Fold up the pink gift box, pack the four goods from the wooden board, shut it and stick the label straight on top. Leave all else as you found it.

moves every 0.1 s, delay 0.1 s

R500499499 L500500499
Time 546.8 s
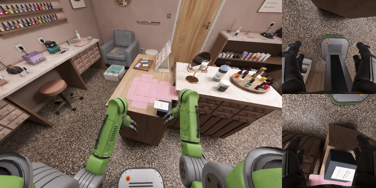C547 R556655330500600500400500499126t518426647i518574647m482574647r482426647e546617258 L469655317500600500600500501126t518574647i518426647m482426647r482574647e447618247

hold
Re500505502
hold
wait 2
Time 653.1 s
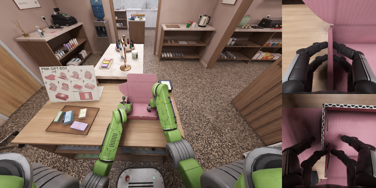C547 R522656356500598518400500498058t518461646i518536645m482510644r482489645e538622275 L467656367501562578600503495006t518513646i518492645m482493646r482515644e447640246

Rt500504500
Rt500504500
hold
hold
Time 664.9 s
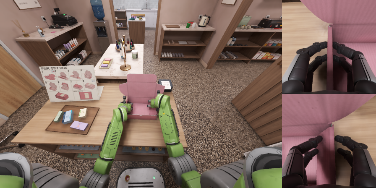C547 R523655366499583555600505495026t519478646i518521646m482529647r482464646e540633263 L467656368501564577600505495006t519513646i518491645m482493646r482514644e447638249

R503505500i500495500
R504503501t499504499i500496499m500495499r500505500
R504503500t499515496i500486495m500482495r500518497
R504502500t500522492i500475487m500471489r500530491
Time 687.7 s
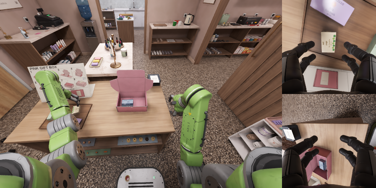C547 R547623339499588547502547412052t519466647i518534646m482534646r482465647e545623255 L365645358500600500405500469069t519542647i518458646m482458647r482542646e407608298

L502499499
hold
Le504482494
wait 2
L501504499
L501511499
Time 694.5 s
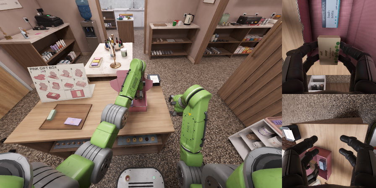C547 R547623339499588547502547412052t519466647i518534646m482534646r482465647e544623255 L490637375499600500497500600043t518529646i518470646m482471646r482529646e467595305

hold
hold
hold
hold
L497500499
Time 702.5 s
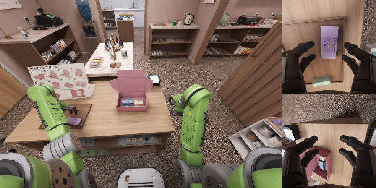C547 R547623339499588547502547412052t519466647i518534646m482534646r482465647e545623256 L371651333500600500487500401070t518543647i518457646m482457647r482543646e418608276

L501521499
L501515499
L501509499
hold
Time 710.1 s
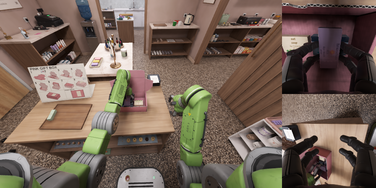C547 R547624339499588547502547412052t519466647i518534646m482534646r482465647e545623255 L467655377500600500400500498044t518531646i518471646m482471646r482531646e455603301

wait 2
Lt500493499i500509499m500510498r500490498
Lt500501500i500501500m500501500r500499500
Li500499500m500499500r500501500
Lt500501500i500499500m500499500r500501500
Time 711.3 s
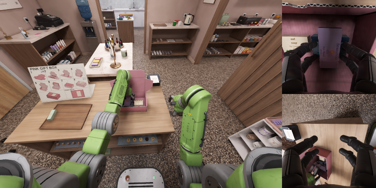C547 R547624339499588547502547412052t519466647i518534646m482534646r482465647e545623255 L467656377500600500400500498061t518539646i518463646m482462646r482538646e455604301

hold
hold
L499496499
L499490499
L499479499
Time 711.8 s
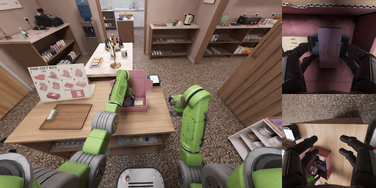C547 R547624339499588547502547412052t519466647i518534646m482534646r482465647e545623255 L467655377500600500400500498064t518540646i518460646m482460646r482540646e455603301

L498468498
L491465497
L481470495
L469480492500499500500
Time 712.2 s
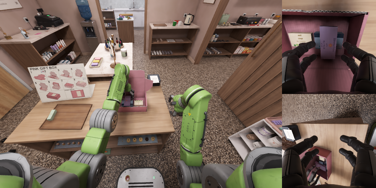C547 R547624339499588547502547412052t519466647i518534646m482534646r482465647e545623255 L466644377500600501400500498064t518540646i518460646m482460646r482540646e454597301

Re500501501 L457491490e482494490
Re500502501 L450499489500498501500e479498489
L448502488501498501500
L448502488501498500500
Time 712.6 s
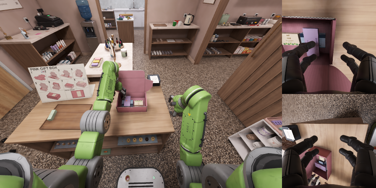C547 R547624339499588547502547412052t519466647i518534646m482534646r482465647e545624255 L449639373500600502400500496064t518540646i518460646m482460646r482540646e447595297

L448502488501498500500
L448502488500498501500
L448502488500498501500
L448502488501498501500
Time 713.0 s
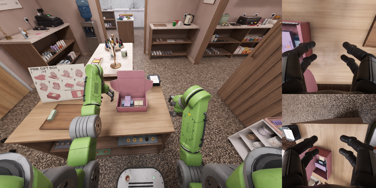C547 R547624339499588547502547412052t519466647i518534646m482534646r482465647e545624256 L426640369500600503400500493064t518540646i518460646m482460646r482540646e438597293

L448502487501498501500
L449502488501498501500
L449502488
L448502488501498501500
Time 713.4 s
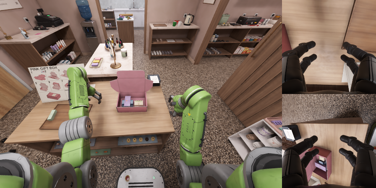C547 R547624339499588547502547412052t519466647i518534646m482534646r482465647e545624256 L403642364500600505400500491064t518540646i518460646m482460646r482540646e429598291

L448501488501498501500
L449501488502498501500
L449502488502498501500
L448502488501498501500
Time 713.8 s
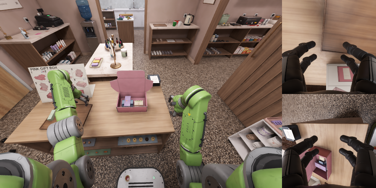C547 R547624339499588547502547412052t519466647i518534646m482534646r482465647e545624256 L381643359499600506401500488064t518540646i518460646m482460646r482540646e418598290

L448501488501498501500
L449501488502498501500
L449501488502498501500
L449501488
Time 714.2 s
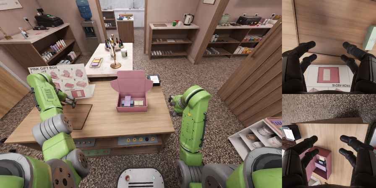C547 R547624339499588547502547412052t519466647i518534646m482534646r482465647e545624256 L358644355499600507401500485064t518540646i518460646m482460646r482540646e406595291

L449501488501498501500e468492503
Re500498499 L452501489502498501500
L456501490502498501500
L464499492
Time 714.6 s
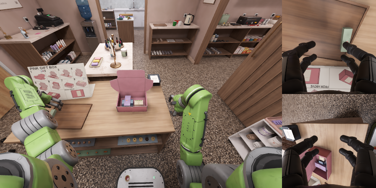C547 R547623339499588547503547412052t519466647i518534646m482534646r482465647e545623255 L336644350499600509402501483064t518540646i518460646m482460646r482540646e392589292

L476499494501499501500
L488498497
L496499499
Le500510499
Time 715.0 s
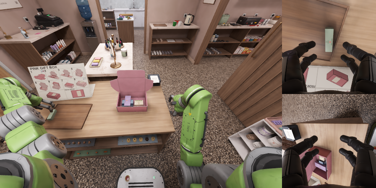C547 R547623339499588547502547412052t519466647i518534646m482534646r482465647e546623255 L324645347499600510402501481064t518540646i518460646m482460646r482540646e385583292

hold
hold
hold
hold
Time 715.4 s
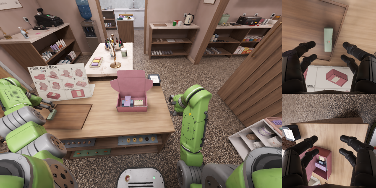C547 R547623339499588547502547412052t519466647i518534646m482534646r482465647e546623255 L323645348498599510402500481064t518540646i518460646m482460646r482540646e384585292

L502498499
L503497499
hold
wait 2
L502505499t500495500i500505500m500505500r500495500
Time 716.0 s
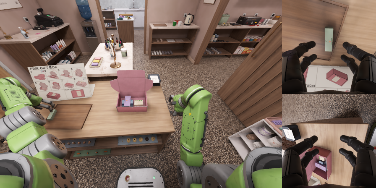C547 R547623339499588547502547412052t519466647i518534646m482534646r482465647e545623255 L324644348498599510402500481064t518540646i518460646m482460646r482540646e385585292

L502512498
L502519498500501500500t500495500i500505500m500505500r500495500
L501524499501502500500t500495500i500505500m500505500r500495500
L501524499t500499500i500501500m500501500r500499500
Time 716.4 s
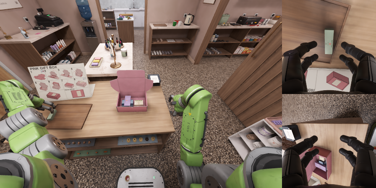C547 R547623339499588547502547412052t519466647i518534646m482534646r482465647e545623255 L324650347499600510402500482055t518535646i518464646m482465646r482535646e385587292

L501520499t500496499i500507499m500507499r500493499
L501514499500500501500t500498500i500502500m500502500r500498500
L501508499t500496499i500506499m500506499r500495499
Lt500491499i500512498m500512498r500488498
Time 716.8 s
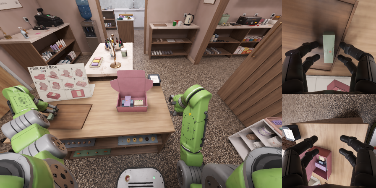C547 R547623339499588547502547412052t519466647i518534646m482534646r482465647e546623255 L324659347498599510401500483046t518531646i518469646m482470646r482530646e385591292

Lt500500501i500500501m500499501r500501501
Lt500503501i500496501m500496501r500504501
L501499499t500505501
Lt500505501
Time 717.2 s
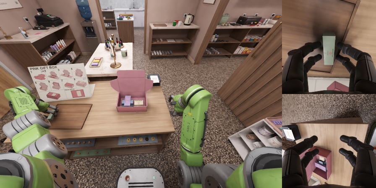C547 R547623339499588547502547412052t519466647i518534646m482534646r482465647e545623255 L324660348498599510401500483039t519527646i518472646m482472646r482528646e385592292

Lt500500501i500503500m500503500r500497500
Lt500497501i500505500m500505500r500495500
Lt500496501
Lt500496500i500505500m500505500r500495500
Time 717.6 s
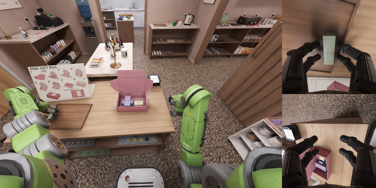C547 R547623339499588547502547412052t519466647i518534646m482534646r482465647e545623255 L324660348498599510401500483038t519526646i518472646m482472646r482528646e385592292

Lt500495500i500505500m500505500r500496500
Lt500495500i500505500r500495500
Lt500495500i500505500m500505500r500496500
Lt500495500i500505500m500504500r500496500
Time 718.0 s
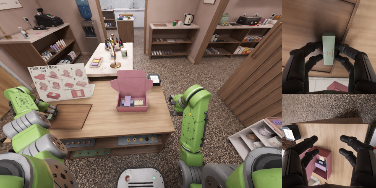C547 R547623339499588547502547412052t519466647i518534646m482534646r482465647e545623255 L324660347498599510401500483027t519520647i518478646m482478646r482523646e385592292

Lt500499500i500500501m500504500r500496500
Li500499500m500499500r500496500
Lt500497499i500503499m500502500r500499500
Lt500492497i500511496m500509497r500492497
Lt500487495i500519493m500518493r500485494
Lt500485494i500522491m500521491r500481492
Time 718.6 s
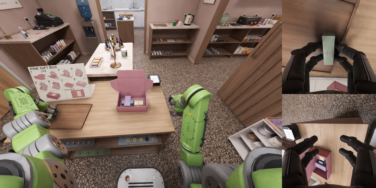C547 R547623339499588547502547412052t519466647i518534646m482534646r482465647e545623255 L324660348498599510401500483023t519518647i518479647m482480647r482519647e385592292

Li500521492m500520492
hold
hold
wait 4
L501493499
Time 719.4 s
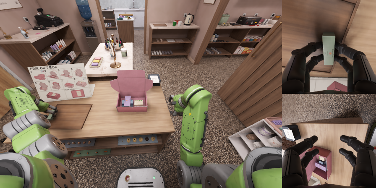C547 R547623339499588547502547412052t519466647i518534646m482534646r482465647e545623255 L324660347498599510401500483021t519517646i518481646m482482646r482518646e385592292

L501487499
L502477499
L505469499500501500500
L514466501500504500500
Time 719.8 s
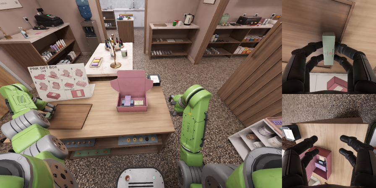C547 R547623339499588547502547412052t519466647i518534646m482534646r482465647e546623255 L324653348498599510401500483021t519517646i518481646m482482646r482518646e385591292

L526470502499507500500
L540477505499511500500
L552483508498515500500
L559487510498518500500
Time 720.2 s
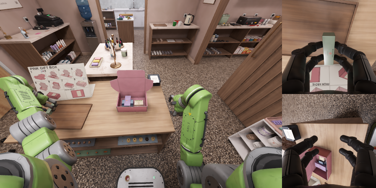C547 R547623339499588547502547412052t519466647i518534646m482534646r482465647e546623255 L337642349498599510400499496021t519517646i518481646m482482646r482518646e392592291

L562488511498519499500
L563489510498519499500
L563489510498518499500
L563489510498518499500
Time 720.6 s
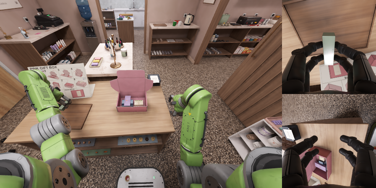C547 R547623339499588547502547412052t519466647i518534646m482534646r482465647e545623255 L363637354500600509403498523021t519517646i518481646m482482646r482518646e407595290

L563489510498519499500
L563489510498519499500
L563489510499519499500
L563491510499519499500
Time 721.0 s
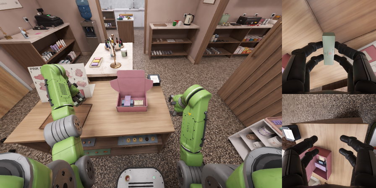C547 R547623339499588547502547412052t519466647i518534646m482534646r482465647e545623255 L389632359502600507413498549021t519517646i518481646m482482646r482518646e420594289

L563494510499519499500
L563498510499519498500
L563501511499519498500
L563503510499518499500
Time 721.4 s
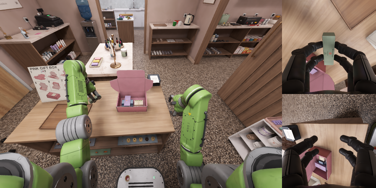C547 R547623339499588547502547412052t519466647i518534646m482534646r482465647e545623255 L416630363505600505430500571021t519517646i518481646m482482646r482518646e431593290

L563505510500518499500e524500505
L562505510501518498500
L561505510501518498500
L561505510500518499500
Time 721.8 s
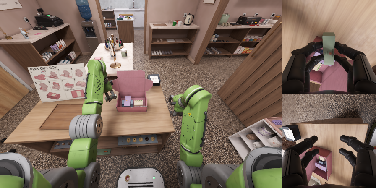C547 R547624339499588547502547412052t519466647i518534646m482534646r482465647e545623255 L443633368507600503452501587021t519517646i518481646m482482646r482518646e442593292

L561505510501518499500
L562505510501519498500
L560504510501518498500
L556504509501516498500
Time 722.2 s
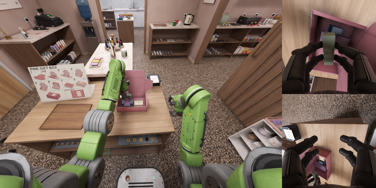C547 R547624339499588547502547412052t519466647i518534646m482534646r482465647e545623255 L470635372508600500478502597021t519517646i518481646m482482646r482518646e452593297

L549503508502515498500
L536502505502511499500
L522501503502507499500
L510500501
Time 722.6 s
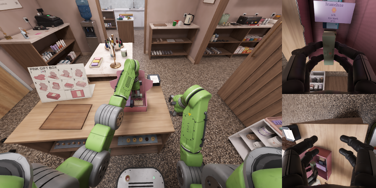C547 R547624339499588547502547412052t519466647i518534646m482534646r482465647e544623255 L489637375509600499497501600021t519517646i518481646m482482646r482518646e462592303

hold
hold
hold
hold
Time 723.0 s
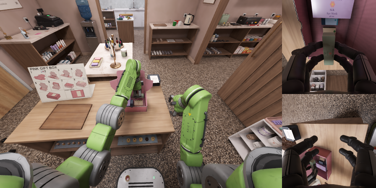C547 R547624339499588547502547412052t519466647i518534646m482534646r482465647e545623255 L491637376510599500498500600021t519517646i518481646m482482646r482518646e463592303

hold
L499500499
L498500499
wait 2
L499499499
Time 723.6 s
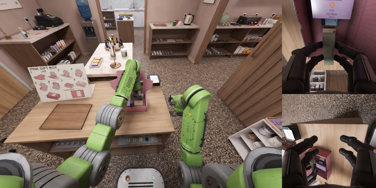C547 R547624339499588547502547412052t519466647i518534646m482534646r482465647e545623255 L490637376510599500498500600021t519517646i518481646m482482646r482518646e463593303

hold
L499502499
L500507499
L500515499
L500523499
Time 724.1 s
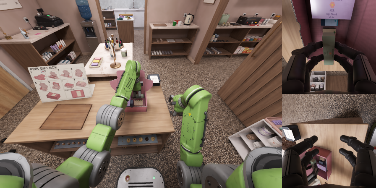C547 R547624339499588547502547412052t519466647i518534646m482534646r482465647e545623255 L490640376510599500498500600021t519517646i518481646m482482646r482518646e463593303

L499528499
L499527499e499513498
L499523499
L499517499
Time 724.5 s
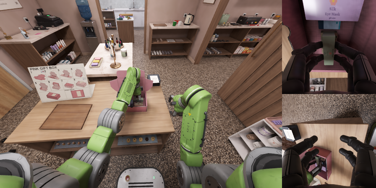C547 R547624339499588547502547412052t519466647i518534646m482534646r482465647e545623255 L490652376510599500498500600021t519517646i518481646m482482646r482518646e463600302

L500510499
L500507498
L500503499
L499501499
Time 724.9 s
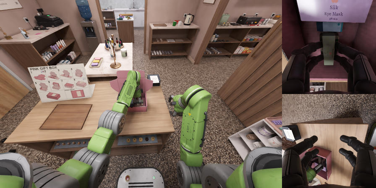C547 R547624339499588547502547412052t519466647i518534646m482534646r482465647e545623255 L490656376510599500498500600021t519517646i518481646m482482646r482518646e463603302

hold
hold
R495502501498499503500t500503500i500498500m500498500r500503500 Lt500489496i500515495m500514495r500486495
R489504504495498506500t500505500i500492500m500492500r500508500 Lt500496499i500505499m500505499r500495499
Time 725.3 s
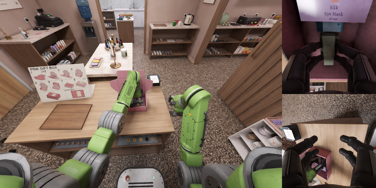C547 R546624339498588547502547412052t519466647i518534646m482534646r482465647e545623255 L490656376510599501498500600021t519517646i518481646m482482646r482518646e462603302

R480507508490498511500t500505500i500490500m500490500r500511500 Lt500501500i500499500m500499500r500501500
R472511511486497515500t500506500i500495500m500496500r500505500 L499499499t500501500i500499500m500499500r500501500
R466514514483495519500t500506500i500495500m500496500r500505500 L499494499t500502500i500499500m500499500r500502500
R464515515481495520500t500503499m500497499r500504499 L500486499t500502500i500498500m500498500r500502500
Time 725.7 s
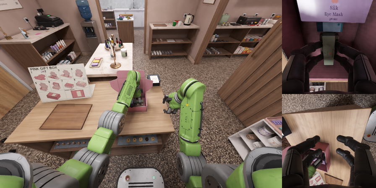C547 R536628343480593531499531405038t519473647i518526646m482526646r482474647e545619262 L490656376510599500498500600025t519519647i518479647m482480646r482520646e463603302

R465515514482496519500t500507498i500489498m500489498r500511498 L500473499t500507500i500494500m500494500r500506500
R469513512484496517500t500501500i500499500m500500501r500501500 L499463498501500500500t500511500i500489500m500489500r500511500
R477509508488497513500t500505499i500495498m500496499r500505499 L498454496505499501500t500513500i500489500m500488500r500512500
R486505504493498509500t500498501i500504501m500504501r500496501 L497451493509498503500
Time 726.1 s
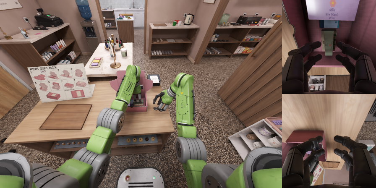C547 R522635348455589504501504400027t519478646i518520646m482521646r482480646e546613275 L490644375510599502498498600041t519528647i518471647m482472646r482528646e463598301

R493502501497499505500 L495450489515497504500
L493450486520496505500
R499499498 L492450485523495506500
L492451485524495506500
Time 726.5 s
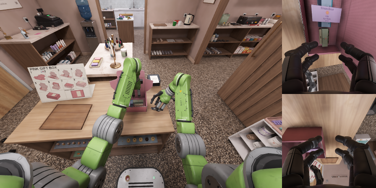C547 R519636349450586499502500400031t519477647i518523646m482523646r482477646e546612279 L487622372504596528494472596053t519535647i518466647m482466646r482534646e462596291

L492452486524495506500
L492453486524495505500
L492456487523495505500
L493461488520495505500
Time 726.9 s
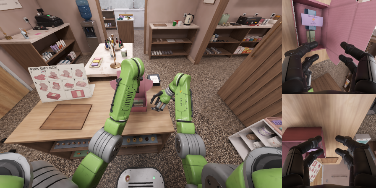C547 R519636349450586499502500400031t519477647i518523646m482524646r482477646e546613279 L484601367494579561490439579053t519535647i518466647m482466646r482534646e462601278

L495472491515497503500
L497482494509498502500
L498492497504499501500
L499497499
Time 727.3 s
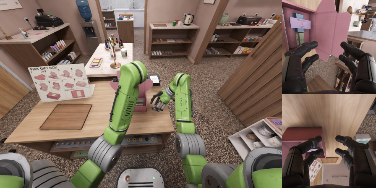C547 R519636349450586499502500400031t519477647i518523646m482524646r482477646e546613279 L482590365488566574490425565053t519535647i518466647m482466646r482534646e462604272

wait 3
Le510519517
R499499499 Le510519517
R499498498
hold
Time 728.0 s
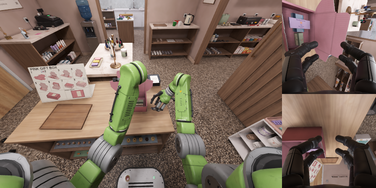C547 R519636349450586499502500400031t519477647i518523646m482524646r482477646e546613279 L482590365488566574490425565053t519535647i518466647m482466646r482534646e462604272

Le510519517
R499500499 Le510519517
Le510519517
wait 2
B503503500
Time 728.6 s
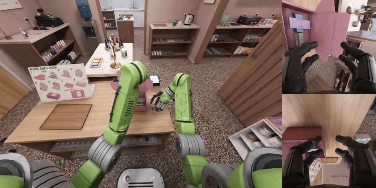C547 R519636349450586499502500400031t519477647i518523646m482524646r482477646e546613279 L482590365488566574490425565053t519535647i518466647m482466646r482534646e462604272

B513511500
B525520499
B533527499
B535529500
